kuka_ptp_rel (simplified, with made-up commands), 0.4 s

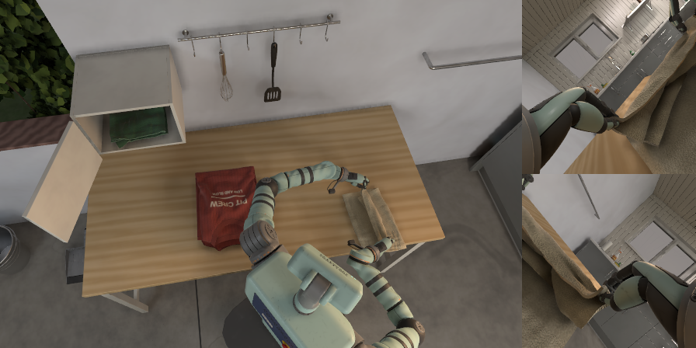R joints 52 21 -73 99 20 -117 133, 511 -26 891, 53 -11 -84, 82 -18 54, 0, tips 13 35 103, 19 45 105, 7 44 104. L joints 41 46 -38 69 128 -32 -60, 623 215 890, 38 -38 -84, -59 60 -54, 0, tips 14 -36 105, 18 -44 106, 3 -41 105. Torso joints 283. Base. Camera -166 -37 2335, 29 36 -89, 78 -63 0

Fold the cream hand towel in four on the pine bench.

R: PTP_REL {A1 0.32, A2 0.35, A3 1.29, A4 1.00, A5 1.31, A6 -0.41, A7 -1.18}
L: PTP_REL {A1 1.42, A2 1.02, A3 -1.58, A4 0.70, A5 -0.92, A6 0.59, A7 2.47}
